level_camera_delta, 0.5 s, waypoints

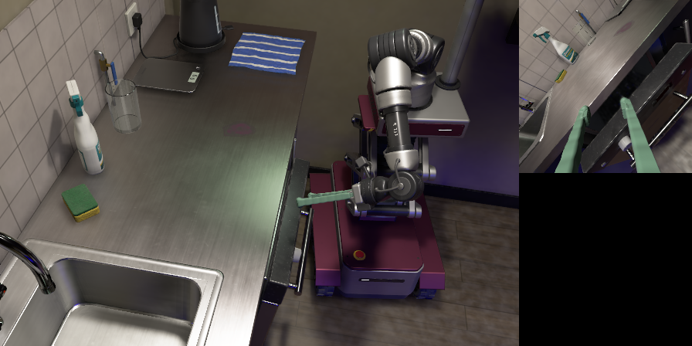R 151 1014 932, -84 48 25, 50 50 71, 60. Camera 1940, 2 70 71, 100 -2 0

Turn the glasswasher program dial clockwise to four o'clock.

R540657431499493571503
